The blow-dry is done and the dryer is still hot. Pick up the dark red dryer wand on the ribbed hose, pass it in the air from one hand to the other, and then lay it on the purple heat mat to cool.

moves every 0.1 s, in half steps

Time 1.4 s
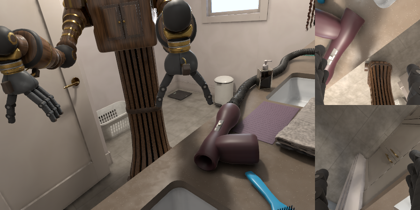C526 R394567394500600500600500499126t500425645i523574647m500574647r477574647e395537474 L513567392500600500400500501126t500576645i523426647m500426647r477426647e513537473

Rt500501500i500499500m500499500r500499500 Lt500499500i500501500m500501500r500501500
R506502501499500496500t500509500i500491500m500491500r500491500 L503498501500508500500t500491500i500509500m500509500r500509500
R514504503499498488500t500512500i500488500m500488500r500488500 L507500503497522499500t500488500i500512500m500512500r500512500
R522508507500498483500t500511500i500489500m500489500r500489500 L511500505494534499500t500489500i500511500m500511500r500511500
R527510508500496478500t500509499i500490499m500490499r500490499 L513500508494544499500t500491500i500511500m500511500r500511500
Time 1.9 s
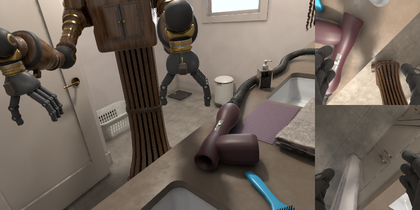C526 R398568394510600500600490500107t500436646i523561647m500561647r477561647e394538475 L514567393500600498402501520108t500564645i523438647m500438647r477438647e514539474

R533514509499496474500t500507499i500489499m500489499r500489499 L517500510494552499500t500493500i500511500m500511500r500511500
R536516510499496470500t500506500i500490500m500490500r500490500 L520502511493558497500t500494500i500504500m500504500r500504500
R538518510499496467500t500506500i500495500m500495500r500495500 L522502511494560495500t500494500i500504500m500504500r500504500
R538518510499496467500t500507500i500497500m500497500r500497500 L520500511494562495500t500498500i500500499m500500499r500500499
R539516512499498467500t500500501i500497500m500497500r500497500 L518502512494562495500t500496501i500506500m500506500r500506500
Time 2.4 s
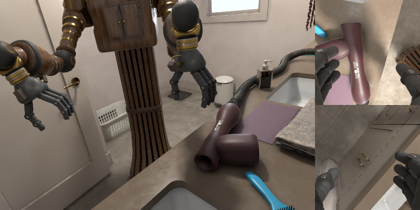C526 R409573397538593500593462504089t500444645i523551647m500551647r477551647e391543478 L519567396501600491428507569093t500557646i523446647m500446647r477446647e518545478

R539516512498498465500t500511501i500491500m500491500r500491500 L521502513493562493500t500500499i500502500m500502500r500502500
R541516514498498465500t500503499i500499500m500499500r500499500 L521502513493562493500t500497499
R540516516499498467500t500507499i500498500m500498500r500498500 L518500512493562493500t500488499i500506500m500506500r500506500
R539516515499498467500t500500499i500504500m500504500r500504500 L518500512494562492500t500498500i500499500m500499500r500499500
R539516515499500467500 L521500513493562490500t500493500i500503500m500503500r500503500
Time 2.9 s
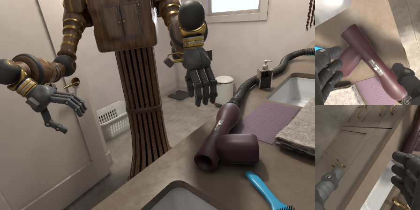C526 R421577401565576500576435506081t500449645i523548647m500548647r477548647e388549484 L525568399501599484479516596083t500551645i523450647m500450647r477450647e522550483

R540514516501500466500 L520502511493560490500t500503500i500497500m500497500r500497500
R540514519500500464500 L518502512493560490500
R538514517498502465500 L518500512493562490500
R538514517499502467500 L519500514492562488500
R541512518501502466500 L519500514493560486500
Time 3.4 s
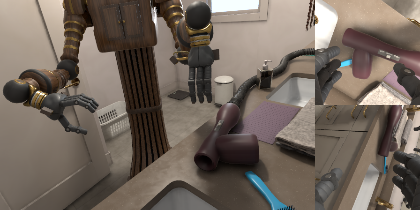C526 R432580405586552499552415505083t500449645i523550647m500550647r477550647e387556490 L530568402500597477537522590087t500553645i523448647m500448647r477448647e528555489

R541512521501502466500 L516502513493560486500
R541512521502502467500 L516502513493560486500
R541514521502504467500 L516500513493560486500
R539512522502506467500 L518500512493560486500
R540512524502506467500 L516500513493560486500
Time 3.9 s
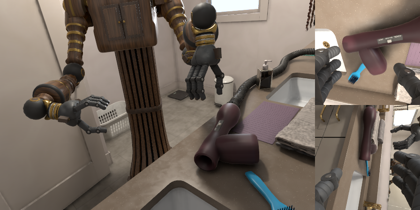C526 R443583411597523497523403502084t500448645i523550647m500550647r477550647e390562497 L534569405498595470582519553087t500553645i523448647m500448647r477448647e535558494

R537510523500504468500 L516500513493560483500
R533510521501504473500 L516500513493560483500
R527508515501506477500 L516502513493560483500
R522506514502506482500 L515500514490560482500
R514502510502502489500 L515500514490558482500
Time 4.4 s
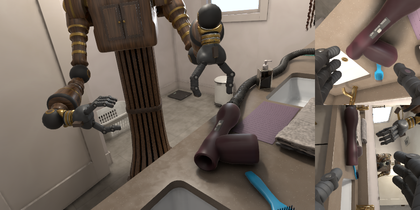C526 R451585415600501492501400500084t500448645i523550647m500550647r477550647e394567503 L539569408495594465600505499087t500553645i523448647m500448647r477448647e543560501

L515498514492558481500
L513500513492556481500
L512500511493550483500
L510500510494540487500
L508498509495530489500
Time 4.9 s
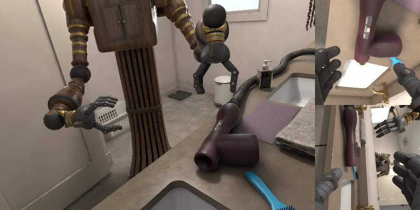C526 R451585415600500492500400500084t500448645i523550647m500550647r477550647e395567504 L542569411492592462589489455087t500553645i523448647m500448647r477448647e550560506

L506498505497520492500
hold
hold
hold
R500504500 L498506501
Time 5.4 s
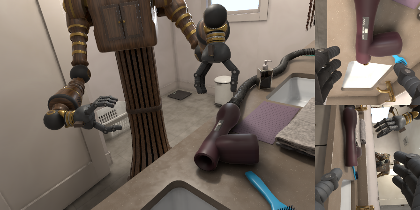C526 R451585415600500493500400500084t500448645i523550647m500550647r477550647e395567504 L542569412492592461585486450087t500553645i523448647m500448647r477448647e552560507

R500516500e500518500 L498518501e501518502
R501532502e499538503 L500532500e502536499
R500546500e499546503 L500544500e501544502
R499552498e501540497 L500552500e501546504
R500548500e499540498 L500550500e501544504
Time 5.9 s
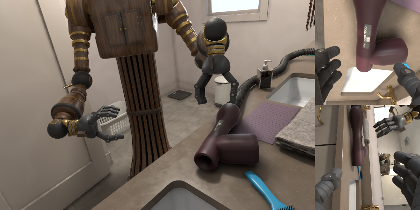C526 R451596415600500492500400500084t500448645i523550647m500550647r477550647e395575503 L542580412492592462586486450087t500553645i523448647m500448647r477448647e552569508

R499542503e501542502 L500540500e501542502
R501538502e501542502 L501536502e502540499
R500538500e501542502 L501538502e502540499
R500532500e499544503 L500532500e502538496
R500518500e501532504 L500518500e502526496
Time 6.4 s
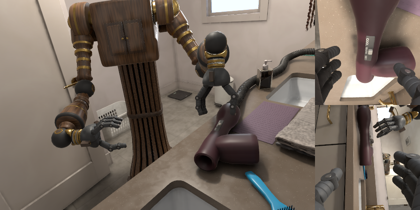C526 R451606415600500492500400500084t500448645i523550647m500550647r477550647e395587503 L542590412492592461585486450087t500553645i523448647m500448647r477448647e552580508

hold
L498498501
hold
hold
L500504500
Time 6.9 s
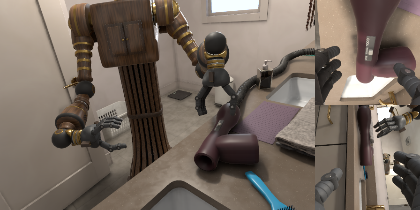C526 R451606415600500492500400500084t500448645i523550647m500550647r477550647e395588504 L542590412492592461585486450087t500553645i523448647m500448647r477448647e552581507

L499514496
L498526489
L496540483
L494550480
L493556476
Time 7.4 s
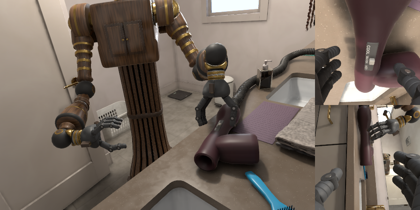C526 R451606415600500492500400500084t500448645i523550647m500550647r477550647e395588504 L541600408492592462585486450087t500553645i523448647m500448647r477448647e548584507

L493558476
L493550478
L494538485
L487520495498504501500
L476506507498506501500
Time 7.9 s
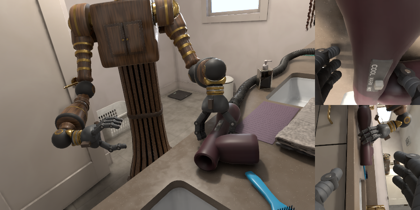C526 R451606415600500492500400500084t500448645i523550647m500550647r477550647e395588504 L538611404491592461585487448087t500553645i523448647m500448647r477448647e542586507

L465500512499508498500
L457498515499508498500
L451498517500510500500
L449498518501510502500
L451498517500510500500t500497500
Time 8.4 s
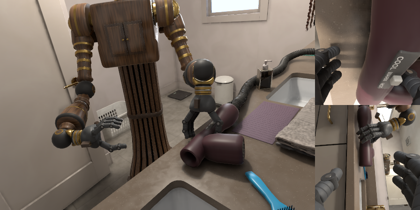C526 R452606415600500493500400500084t500448645i523550647m500550647r477550647e395588504 L527611407488592462580486442091t500557645i523448647m500448647r477448647e535589509

L452498515500510500500t500495500
L461500514500508500500
L470496513500506500500t500495500
L485480513t500495500
L498460516t500494500
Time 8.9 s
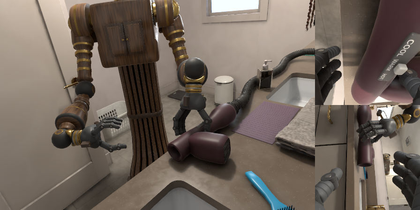C526 R451606415600500493500400500084t500448645i523550647m500550647r477550647e395588504 L520608411487592462577486438088t500554644i523448647m500448647r477448647e529591511

L507440517500502500500
L502432513500504500500
L478454479499508498500t500501501
L456484443498510497500t500503501
L447500432497512495500t500503500
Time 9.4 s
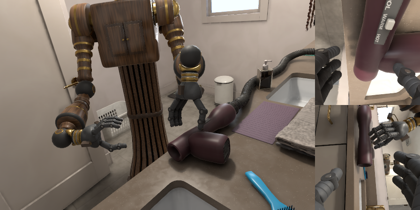C526 R452606415600500492500400500084t500448645i523550647m500550647r477550647e395588504 L514597405486591462573484433087t500553645i523448647m500448647r477448647e525588503

L451504439497510495500
L464502454498508497500
L476500468497506499500
L489500483
L497500495
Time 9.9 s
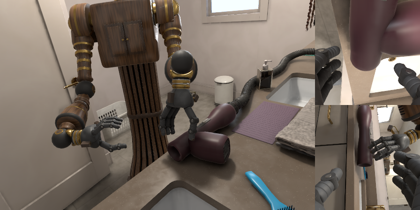C526 R452606415600500492500400500084t500448645i523550647m500550647r477550647e395588504 L507598395485591461568481429088t500554645i523448647m500448647r477448647e516583495

hold
hold
hold
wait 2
L501498502
hold
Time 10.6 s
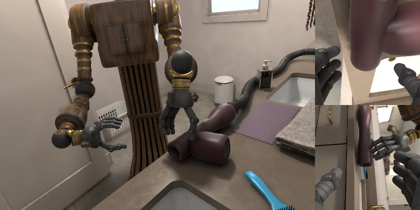C526 R451606415600500492500400500084t500448645i523550647m500550647r477550647e395588504 L507598396485591461568481430088t500554645i523448647m500448647r477448647e516583495

hold
hold
L498512497
L496528491500502500500
L493540486500504500500
L490546482499504498500
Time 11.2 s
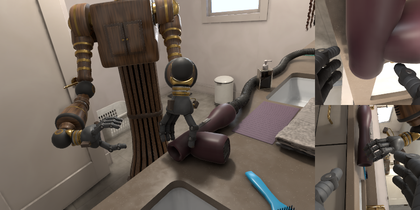C526 R451606415600500492500400500084t500448645i523550647m500550647r477550647e395588504 L506605393484591462567481428088t500554645i523448647m500448647r477448647e516583495

L492544484
L492536488500502500500
L489520502498504501500
L484504516497506502500
L479500526497510502500
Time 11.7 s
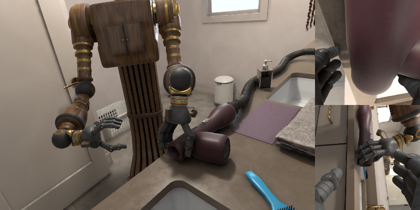C526 R451606415600500493500400500084t500448645i523550647m500550647r477550647e395588504 L503611393482590461564480426088t500554645i523449647m500448647r477448647e514584497

L474502532497512502500
L470502537498512504500
L469502540498512504500
L470502542498512504500t500496501
L472502541495512503500
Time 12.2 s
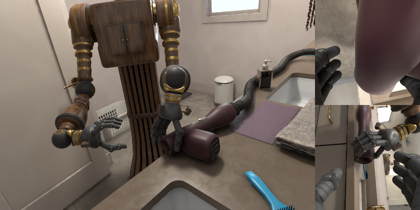C526 R451606415600500493500400500084t500448645i523550647m500550647r477550647e395588504 L495611403475589461556480420090t500556644i523448647m500448647r477448647e511590506

L477502537497510502500t500495501
L481502532498510504500
L485502525499508503500t500496501
L492496520498506501500t500498501i500504500m500504500r500504500
L501480519t500499500i500505500m500505500r500505500
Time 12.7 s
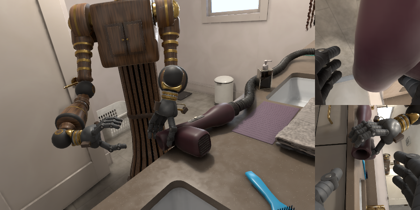C526 R451606415600500493500400500084t500448645i523550647m500550647r477550647e395588504 L491611411471587461551479416087t500554645i523450647m500450647r477450647e508593513

L513458520t500500499
R508502502 L530440526t500496500i500501500m500501500r500501500
R519504499 L544436533499502498500t500485500i500506500m500506500r500506500
R532506498 L569456540498504497500t500473498i500512500m500512500r500512500
R542510498 L591482545497504495500t500499500i500501500m500501500r500501500
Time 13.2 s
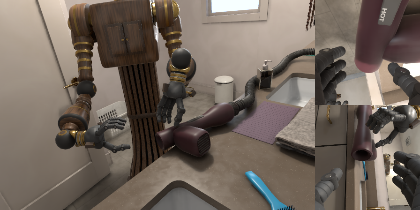C526 R456608415600500493500400500084t500448645i523550647m500550647r477550647e397588503 L503598420472587460549477416062t500539645i523459647m500459647r477459647e520594514

R555514499 L599494546496506493500t500505500
R565514497500500500500 L598498545496506493500t500511500
R561512497 L589498541496506493500
R552512498 L575498536496504493500
R540510499 L557498527497504495500
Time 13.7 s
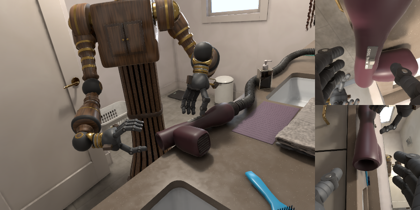C526 R472612414600500493500400500084t500448645i523550647m500550647r477550647e406585500 L527598431476587457543470415075t500548645i523454647m500454647r477454647e556588528

R528506498 L541498521
R513504498 L522498511
R504502499 L507500503
L499500498499500498500
hold
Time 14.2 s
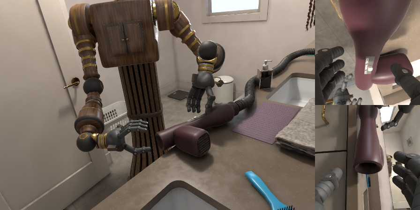C526 R475612414600500493500400500084t500448645i523550647m500550647r477550647e408584499 L531598432476587457542469415076t500548645i523454647m500454647r477454647e565584533

hold
R512498499500498500500
R527498496
R542498494500498500500
R552498494500498500500
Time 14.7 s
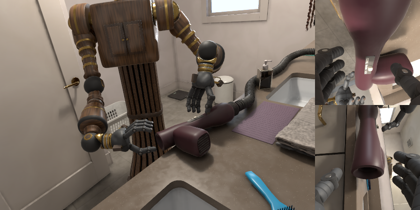C526 R481612413600500494500400500084t500448645i523550647m500550647r477550647e411581496 L531598432476587457542469415076t500548645i523454647m500454647r477454647e565584533

R559500494
R560500496
R555498496
R548498499t500506500i500496500m500496500r500496500
R535500498t500514500i500488500m500488500r500488500
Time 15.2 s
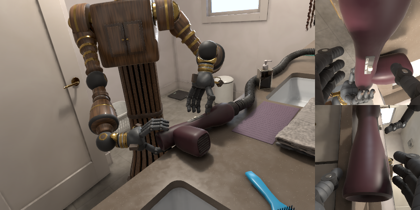C526 R496612412600500494500400500080t500450645i523548647m500548647r477548647e418574490 L531598432476587457542469415076t500548645i523454647m500454647r477454647e565584533

R524500500t500513500i500488500m500488500r500488500
R512500499t500509500i500488500m500488500r500488500
Ri500488500m500488500r500488500
Rt500497500i500499500m500497500r500499500
Rt500511498i500495499m500492499r500495499
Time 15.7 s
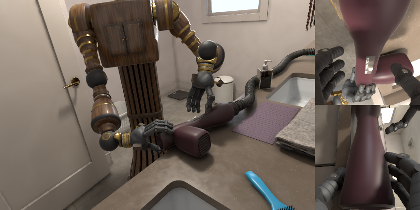C526 R498612412600500494500400500064t500458645i523535647m500539647r477535647e419571487 L531598432476587457542469415076t500548645i523454647m500454647r477454647e565584533

Rt500524495i500491498m500487498r500491498
Rt500527493i500487497m500484497r500488497
Rt500531491i500481496m500477495r500482496
Rm500476495
Rr500482497
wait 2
R500496500e501498502 L501496502
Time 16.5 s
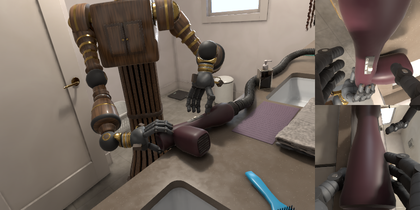C526 R498612412600500494500400500060t500461645i523534646m500539647r477533646e419571487 L531598432476587457542469415076t500548645i523454647m500454647r477454647e565584533

R500484500e501486502 L501484502e503482501
R500466500e501470502 L500466500e502468499
R501448502e501468509 L500452500e502456496
R499438503i500485497m500480496r500486497e504472517 L499444503e504452495
R501438504e503468512 L498450504e503456498
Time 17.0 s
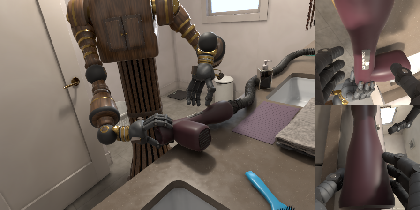C526 R498604412600502494502400500060t500459644i523531646m500536647r477531647e419565490 L532588432476587457542469415076t500548645i523454647m500454647r477454647e566575532

R501444504500500493500e502462503 L499456503e500458500
R499452503e501458497 L499462503e500460500
R499458503502500492500e498456494 L500464500e498462501
R499468503503500491500e497448485 L498472501e496466505
Re498458482 Le496480505
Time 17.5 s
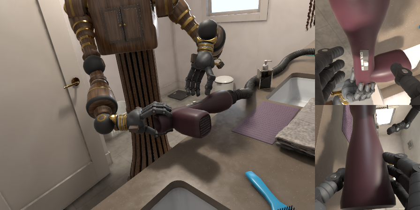C526 R499593412600502495502400500060t500459644i523531646m500536647r477532647e419553489 L532578432476587457542469415076t500548645i523454647m500454647r477454647e566565532

R498492504502502492500e499482491
Re500498500
hold
hold
L495504503498498497500
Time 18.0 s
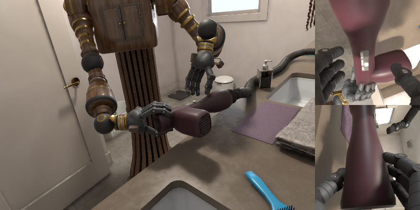C526 R498593411600501494501400500060t500459644i523531646m500536647r477532647e419551487 L532578432476587457542469415076t500548645i523454647m500454647r477454647e565564533

R499492506503500491500 L491512504496494491500
L488518503495490486500
L485524503493486483500
L484536498493486483500
Rr500485496 L486544493494488485500
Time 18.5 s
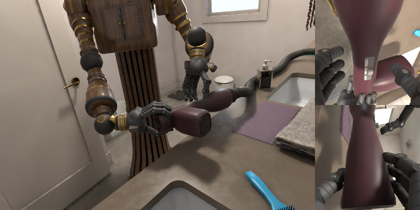C526 R499593411600500495500400500060t500459644i523531646m500536647r477532647e419549486 L529585432491587451545460420076t500548645i523454647m500454647r477454647e549573535

L491542487496494491500
L496536483t500496500i500504500m500504500r500504500
L500526486499498498500t500488500i500512500m500512500r500512500
L500518490t500488500
L498508497t500488500i500512500m500512500r500512500
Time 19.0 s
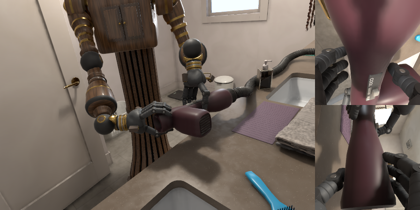C526 R499593411600500495500400500060t500459644i523531646m500536647r477532647e419549486 L528594428497586449546456423060t500540645i523463647m500462647r477462647e539577536

L497500499t500488500i500511500m500511500r500511500
Lt500496500i500502500m500502500r500502500
Lt500486497i500506499m500506499r500508499
Lt500475492i500510497m500512497r500514496
Lt500470489i500514496m500516496r500518495
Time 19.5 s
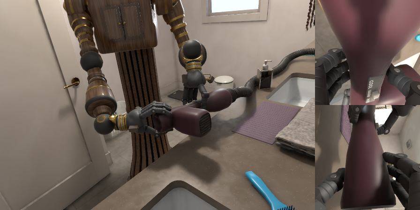C526 R499593411600500495500400500060t500459644i523531646m500536647r477532647e419549486 L528594427497586449546456423047t500533645i523470646m500468647r477467647e538577536

L499498503t500472490
R498494504 Lt500470489i500516496m500519495r500521495
Lt500471490
hold
hold
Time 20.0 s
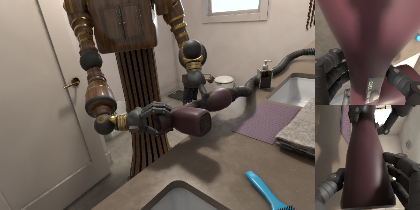C526 R499593411600500495500400500060t500459644i523531646m500536647r477532647e419548485 L528594427497586449546456423045t500532644i523471646m500469646r477467646e538577536

hold
L498496504
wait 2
L499496503
Rt500532493i500486497r500484495
hold
R498498504498502501500t500517498i500493499m500490498r500492498 L499498503
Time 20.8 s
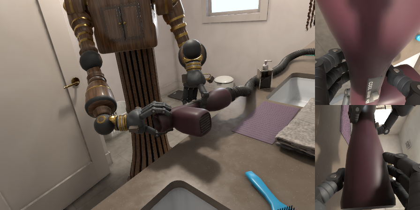C526 R498593411600500495500400500060t500459644i523531646m500536647r477532647e419548485 L528594428497586449546456423045t500532644i523471646m500469646r477467647e538577536

R498500504t500500499i500499500m500500501r500501500 L499500503
R499502506t500499500i500501500m500502500r500502500 L499502503
R499504503t500498500i500503500m500503500r500503500 L499500503
R498506504t500498500i500504500m500504499r500504500 L498500501
R499504503502500499500t500493501i500513500m500507500r500512500 L498500501
